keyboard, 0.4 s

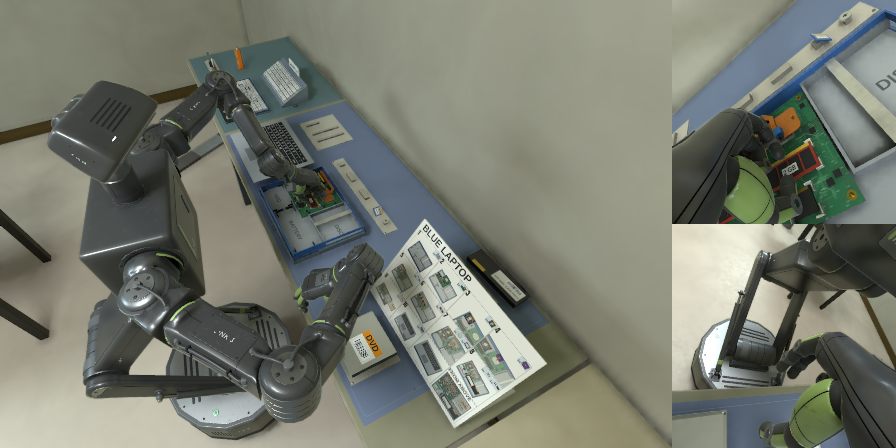R -59 840 424, 0 100 0, -99 0 11, 56, tips 15 11 124, 24 82 126, 6 83 125, -10 40 66, -22 39 60. L -105 901 855, -1 100 -1, -89 -1 -45, 8, tips 18 -30 108, 18 -64 108, 6 -42 73, -10 -41 64, -21 -39 58. Base. Camera 1737, -2 77 64, 100 2 0

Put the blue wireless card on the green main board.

L> r5 z2 ring 0 0 1 little 0 0 2
